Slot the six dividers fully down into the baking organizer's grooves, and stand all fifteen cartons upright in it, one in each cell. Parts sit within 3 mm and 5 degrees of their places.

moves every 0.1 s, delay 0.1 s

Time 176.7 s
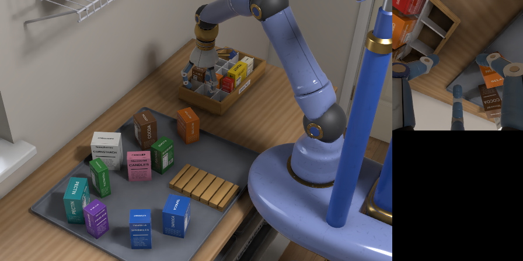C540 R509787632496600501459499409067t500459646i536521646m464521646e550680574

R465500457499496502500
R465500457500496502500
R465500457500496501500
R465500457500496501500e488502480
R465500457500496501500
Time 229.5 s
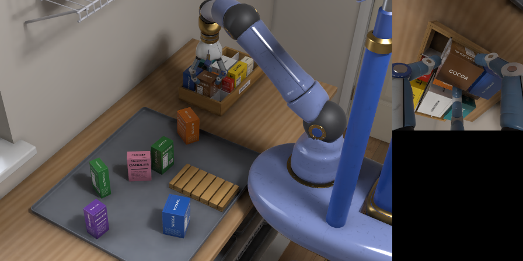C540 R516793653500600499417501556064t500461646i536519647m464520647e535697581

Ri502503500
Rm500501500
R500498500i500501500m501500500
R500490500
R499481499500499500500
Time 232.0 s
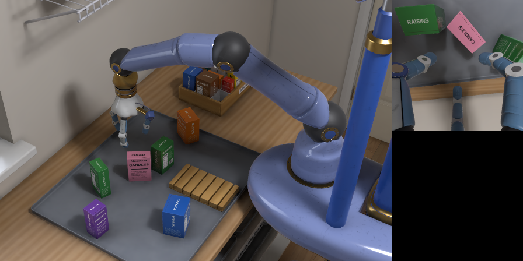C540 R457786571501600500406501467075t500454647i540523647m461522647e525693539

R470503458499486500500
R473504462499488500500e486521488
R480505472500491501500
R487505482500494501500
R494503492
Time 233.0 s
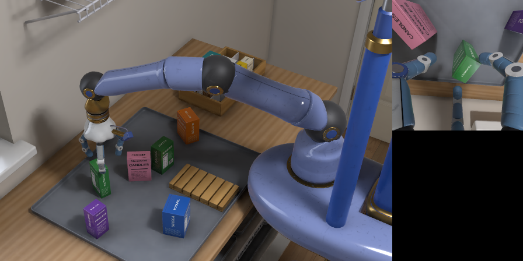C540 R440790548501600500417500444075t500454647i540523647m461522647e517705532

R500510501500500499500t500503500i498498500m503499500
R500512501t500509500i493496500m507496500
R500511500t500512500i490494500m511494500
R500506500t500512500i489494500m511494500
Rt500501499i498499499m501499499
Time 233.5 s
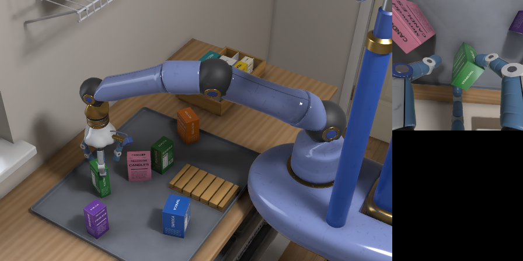C540 R440795548502600500417501444059t500464647i534519647m467519647e516707532

Rt500500499i494498498m505498498
Rt500503498i490496497m509496497
Rt500505498i489495497m510495497
R500499500
R500493500
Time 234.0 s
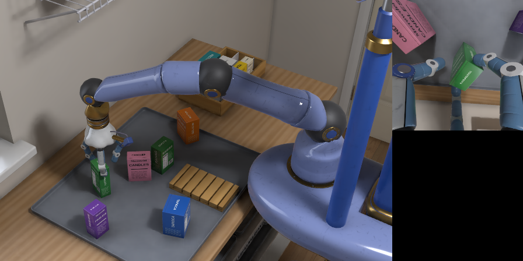C540 R440795548502600499417501444053t500469645i533516646m468516646e516707533

R500486500m510498498
R500481500
R500481500
R501488500
hold
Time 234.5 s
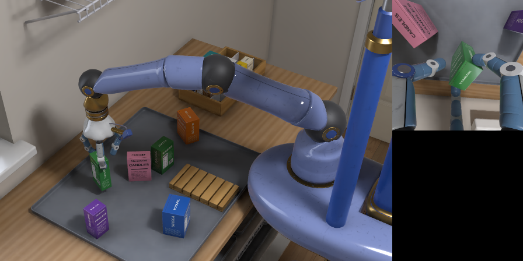C540 R440787548502600500417501444052t500470644i533515646m468514646e517705533

hold
hold
hold
hold
hold
hold
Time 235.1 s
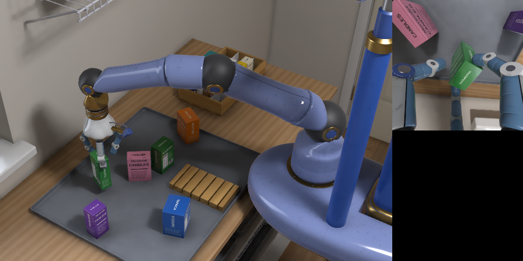C540 R440787548502600500417501444052t500470644i533515646m468514646e517704533

R500490500
R502478502
R507467507500502500500
R512462513500505500500
R521468523500508500500
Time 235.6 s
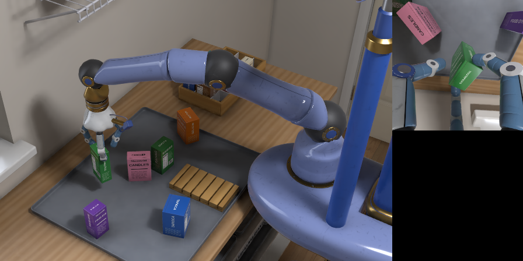C540 R441779549502600500417501445052t500470644i533515646m468514646e520700534

R530478532500511500500e521474504
R535486537500513500500
R536492538500514500500
R536494539500514499500
R536494539500514499500
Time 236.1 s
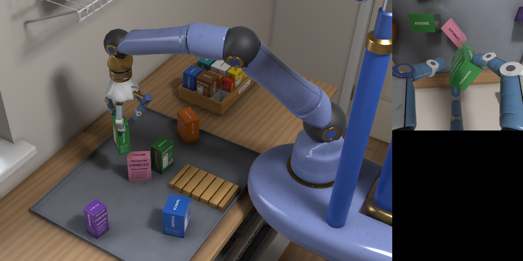C540 R455768564500600500408500461052t500470644i533515646m468514646e531686537

R536494539500514499500
R536494539500513499500
R536495538500513500500e514489508
R536495538500514500500
R535494538501514500500
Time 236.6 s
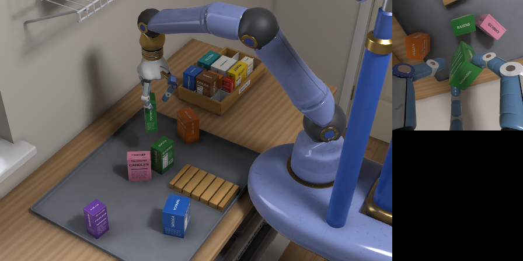C540 R477764588500600499401500488052t500470644i533515646m468514646e541678543

R535494539501513499500
R536494538500513499500
R536494538500514500500
R536494539500514500500
R535494539500513500500e503500512
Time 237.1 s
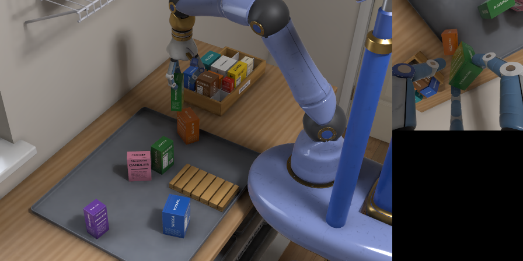C540 R496761609500600499401500514052t500470644i533515646m468514646e548674550

R535495538500513500500
R535495538501514499500
R536496539501514499500
R535499538500513500500
R533504535500513500500
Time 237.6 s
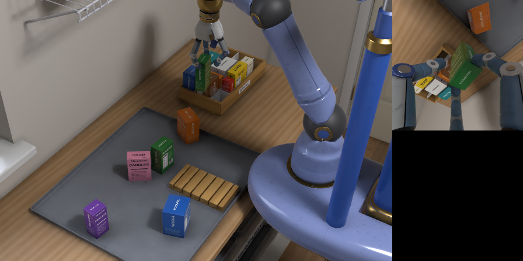C540 R514759628500600499407500537052t500470644i533515646m468514646e549675559

R529507532501511500500
R520511522501507500500
R511512511501504500500
R504508504
hold
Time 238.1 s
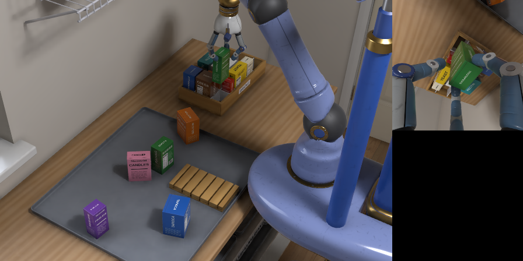C540 R529764644499600499416500554052t500470644i533515646m468514646e549678568

hold
hold
hold
hold
R500499499
Re497501499
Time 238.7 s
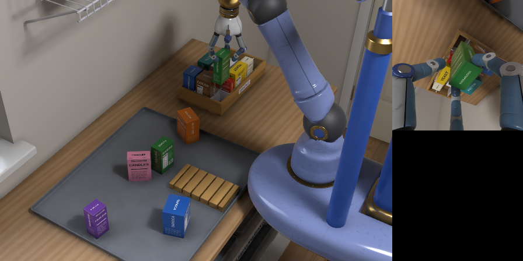C540 R529764644499600500416500554052t500470644i533515646m468514646e548679568

hold
hold
hold
hold
hold
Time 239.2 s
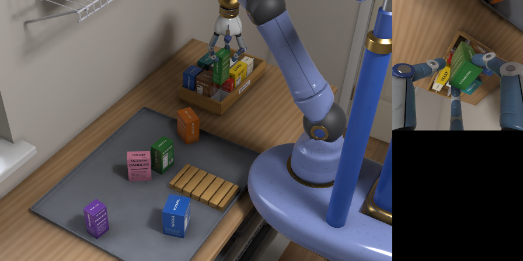C540 R529764644499600500416500554052t500470644i533515646m468514646e548679568

hold
hold
hold
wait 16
R500508500500501500500
R500517499
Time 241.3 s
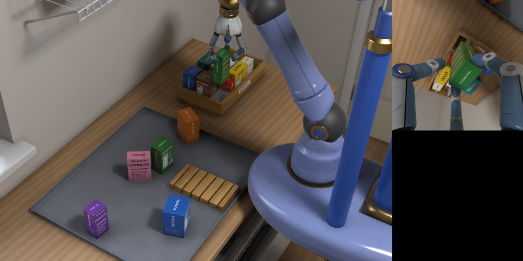C540 R529764644499600500416500554052t500470644i533515646m468514646e548679568

R500525500
R500529500
R500526500
R500519500
R500510500
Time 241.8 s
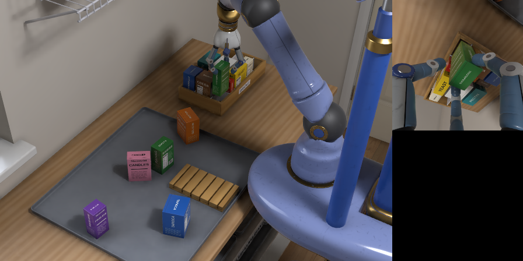C540 R529777644500600499417500555052t500470644i533515646m468514646e545682571

hold
hold
hold
hold
hold
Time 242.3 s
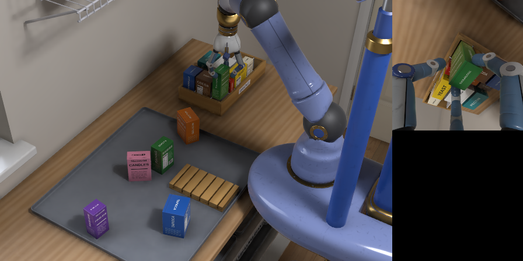C540 R529780644499600500417500555052t500470644i533515646m468514646e544683571

hold
hold
R501501501
R502503502499500500500
R501507502
R500512501
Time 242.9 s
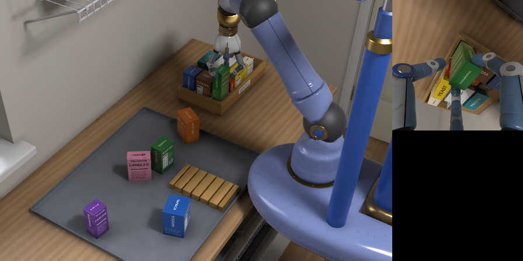C540 R530781644499600499417500555052t500470644i533515646m468514646e544683572

R500518500
R501522499m509499498e493509505
R501522499t500497501i494500499m506500499e493508504
R502517499t500491502i500504500m499504500e495506504
R502509499t500487502i504506501m495507501
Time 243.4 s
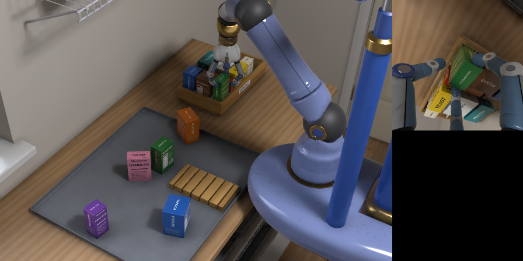C540 R530791644499600498417500555052t500470644i533515646m468515646e541687575

R501503499i504506501m495507501
Ri504504500
Ri502502500
Ri501500500
Rm500499500
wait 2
R500490500t500502500i497499500m503499500
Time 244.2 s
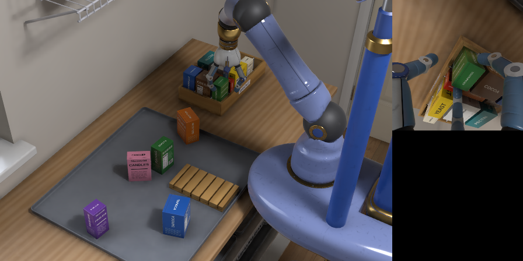C540 R530793644499600499417500555071t500457646i538522647m462522647e540688575

R499480498t500505500i493496499m507496499
R494481489t500501500i498499500m502499500
R487486479500501500500
R479492468t500499500
R474497458500501500500
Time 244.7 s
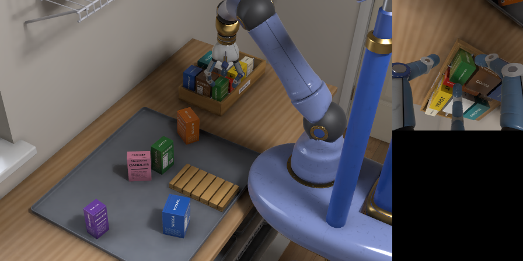C540 R527786640499600499417500556064t500459646i535520647m466520647e542684570

R471499454m499501500e498491468
R471500454499501500500e497494469
R471501453
R471502453499501500500
R471502454
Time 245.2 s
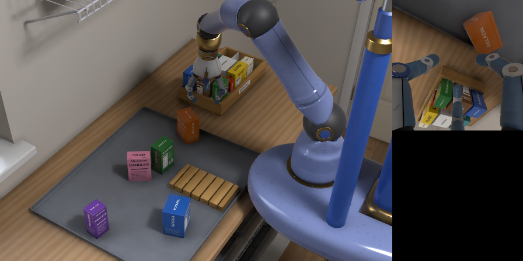C540 R512785615499600500418499557066t500459646i535520647m464521647e542679553

R471502454499501499500
R471501454e497501474
R471501454500501500500e496503474
R471502454
R470502454499501500500
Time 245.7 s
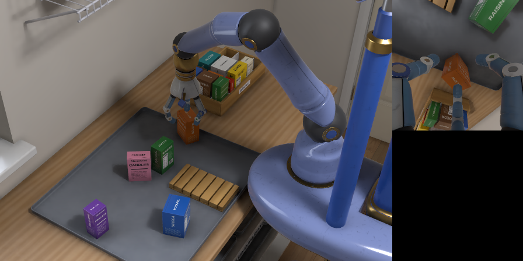C540 R496786590500600500419500559066t500459646i535520647m464521647e541678538

R470501454499501500500
R471501454
R471501454500501501500e494509477
R471502454e492512476
R471502453499501500500
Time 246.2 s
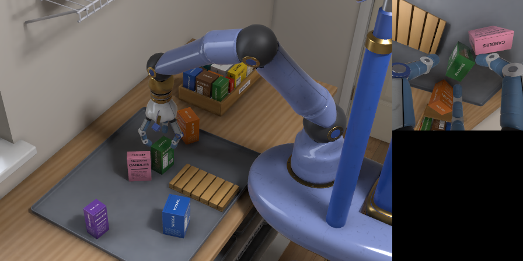C540 R479787564500600500420500560066t500459646i535520647m464521647e538682526

R470501454499501500500
R470501454
R471501454500501500500
R471501454e490520480
R471502454500501501500
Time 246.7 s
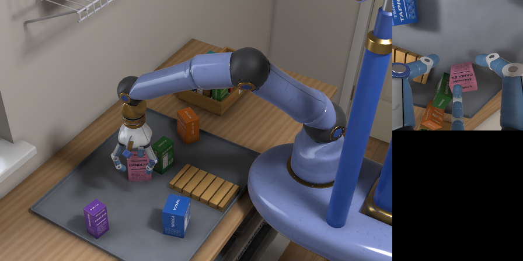C540 R463788538501600500421501562066t500459646i535520647m464521647e533690515

R471502453
R471502454499501501500
R472503457
R474505461
R481507472
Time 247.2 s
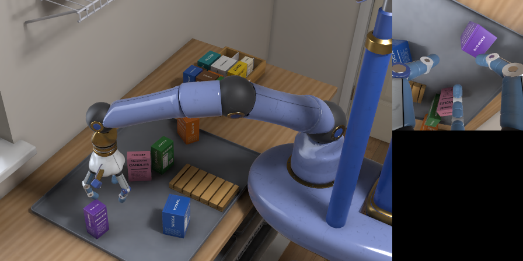C540 R448789513501600500423501563066t500459646i535520647m464521647e525704507

R489508484
R495505494
R498501498
R500500500500501500500
hold
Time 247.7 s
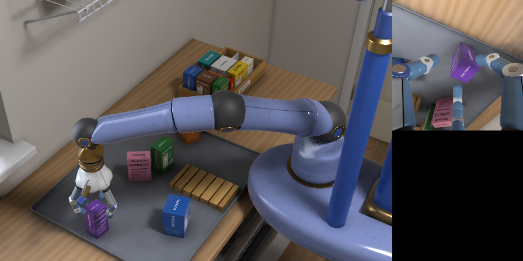C540 R442792504501600500423501564066t500459646i535520647m464521647e521712506

hold
hold
hold
R500506501
R501512502499502501500t500503500i497499500m503498500
R501515501t500508500i493496500m508496500e500505494
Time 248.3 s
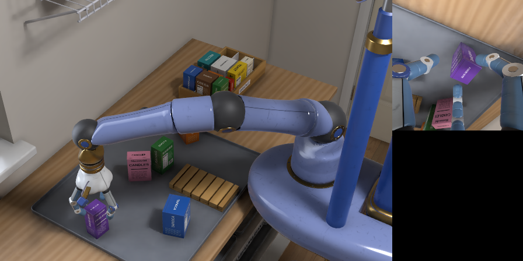C540 R442793505501600500423501564066t500459646i535520647m464521647e521712506

R500514500t500512500i489494500m511494500e499507495
R500509500t500502499i497498499m503498499
Rt500503499i494497498m506497498
Rt500504498i490495496m510495496
Rt500506498i489495496m511494496
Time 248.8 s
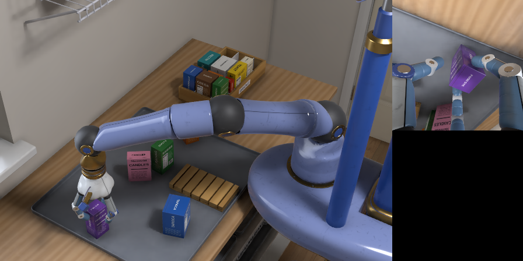C540 R442799505500600499424501566051t500467646i530516646m470516647e521714505

Ri489496497
R500498500m510497497
R500492500t500501500
R500486500
R500482500
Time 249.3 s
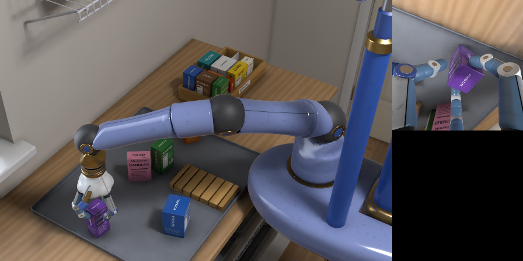C540 R442797505500600499424501566044t500473644i529513645m471513645e521713505

R500481500
R501488501
hold
R500499500
hold
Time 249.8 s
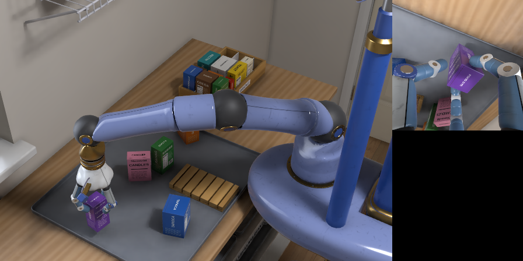C540 R442791505500600499424501566044t500473644i529513646m471513645e522710506

hold
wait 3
R501489503500499500500
R503479509500497500500
R509473522500494500500
R514473534500490500500
